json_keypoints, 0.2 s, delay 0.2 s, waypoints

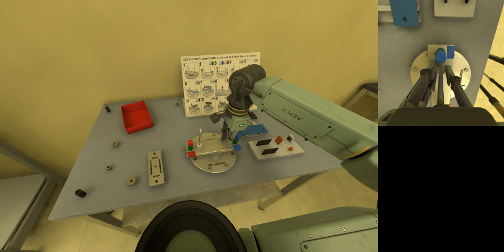R 565 -142 924, 0 -1 -100, -98 -20 0, 20. Base. Head 2 45. Camera 237 2 1329, 70 2 -71, 3 -100 0
{"arm": {"points": [564.7, -140.0, 1044.2, 584.3, -137.6, 924.2, 545.4, -145.5, 924.3]}, "base": [0.0, 0.0, 0.000], "head": [0.031, 0.793]}

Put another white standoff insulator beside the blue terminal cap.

{"arm": {"points": [564.5, -141.7, 1044.3, 589.8, -136.3, 924.3, 539.1, -146.9, 924.3]}, "base": [-0.5, -0.3, 0.000]}
